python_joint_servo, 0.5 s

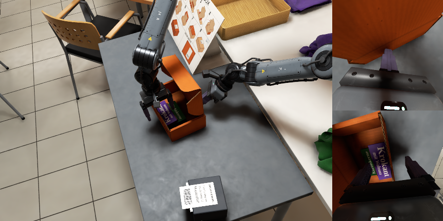R joints 66 20 -121 43 -44 16 -133, 536 -266 78, -4 11 -99, 97 -22 -7, 94. L joints 31 -9 -107 51 13 -38 -128, 379 -207 53, 57 -39 -72, -72 -66 -21, 0. Torso joints 617. Base. Camera 890 414 1052, -30 -54 -79, -79 61 -11
right.servo_j([1.147, 0.354, -2.111, 0.758, -0.775, 0.280, -2.321])
right.gripper.move(0.094)
left.servo_j([0.544, -0.159, -1.869, 0.885, 0.229, -0.671, -2.240])
left.gripper.move(0.000)
torso.move(0.617)
base.move(0.000, 0.000, 0.000)

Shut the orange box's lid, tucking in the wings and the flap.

right.servo_j([1.090, 0.287, -2.141, 0.612, -0.742, 0.344, -2.340])
left.servo_j([0.544, -0.160, -1.868, 0.883, 0.228, -0.670, -2.240])
